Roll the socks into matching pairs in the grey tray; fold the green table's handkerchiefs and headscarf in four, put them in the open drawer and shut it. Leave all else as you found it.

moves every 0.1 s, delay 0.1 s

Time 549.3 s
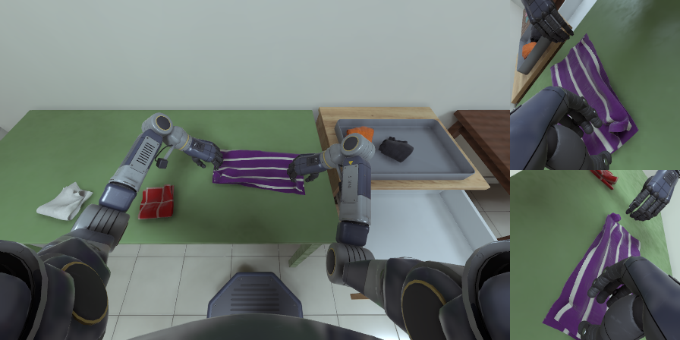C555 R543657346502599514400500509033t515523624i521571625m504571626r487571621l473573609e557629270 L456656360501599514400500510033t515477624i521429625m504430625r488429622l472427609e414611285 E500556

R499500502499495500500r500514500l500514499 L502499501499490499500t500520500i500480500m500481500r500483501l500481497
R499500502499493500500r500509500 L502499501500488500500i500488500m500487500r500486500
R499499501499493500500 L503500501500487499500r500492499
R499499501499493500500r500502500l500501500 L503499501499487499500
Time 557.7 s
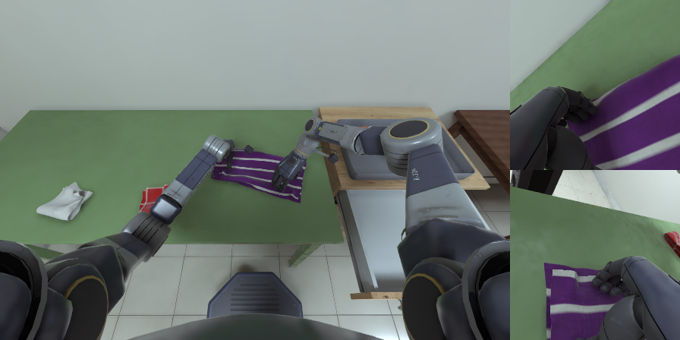C555 R533670349499600500426499433070t514504624i521589625m504588625r487590622l472591609e578575315 L474670380500600501498501400083t515503624i521405625m504405625r488405622l473407608e435621283 E500556

R492501482500511500500 L506501506500512500500t501497500
R491501481500512500500m500502501 L507501506500513500500t500496500i500502500m500501500r500506500l500502501
R490501481500513500500 L508501505499513500500t500492501i500505501m500503500
R489501480500513500500 L509501504499513500500t500490501i500507501m500504500r500506500l500503501
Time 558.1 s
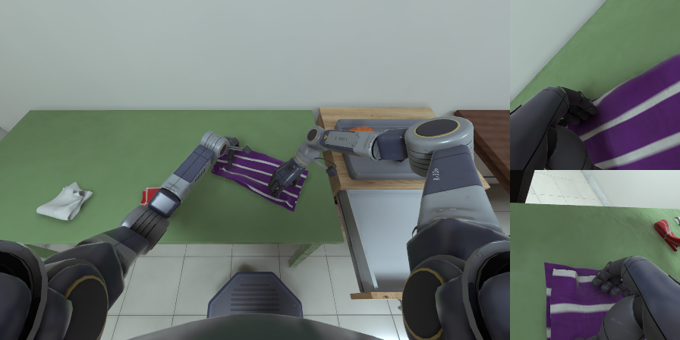C555 R529670342499600500415500448071t515504624i521589625m503590625r487590622l472591609e586572312 L476670382500600501480501402080t515501625i521406625m504406625r488408622l473408608e434619287 E500556

R488501480499513500500m501502501 L510501503500513499500t500494500i500504500r500504500l500503501
R488501480499513500500t501501501 L510501502500513499500t501498500
R487501481500514500500 L510502502500514500500t501500500m500501500r500503500l500502500
R486501481500514500500 L511501501500514500500i500501500m500502500r500503500l500503500
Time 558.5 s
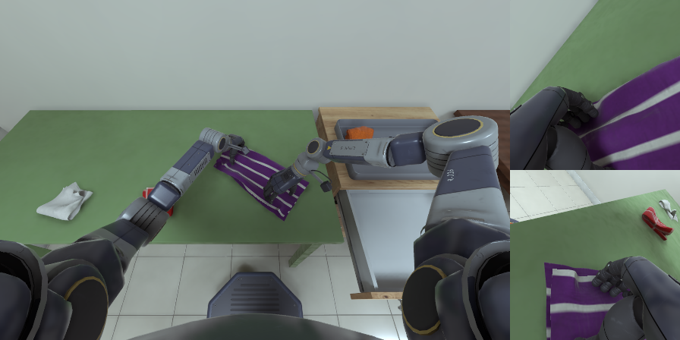C555 R524670334499600500406499466071t515504624i521589625m504590626r487590622l472591609e592569310 L481670384500600501461501408071t514496625i521411626m504410625r488413622l473411609e433616291 E500556

R486502481500514500500t501501500 L512501500500514499500
R485502481500514499500t501501500i500498500m500501500r500497500l500498501 L512501499500514499500t501500500
R484502481500514499500t501505500i500496500m500499499r500494500l500495501 L512501498500514500500i500499500
R483502482500513500500t501510500i500493500m500497500 L513501497500514500500m500499500
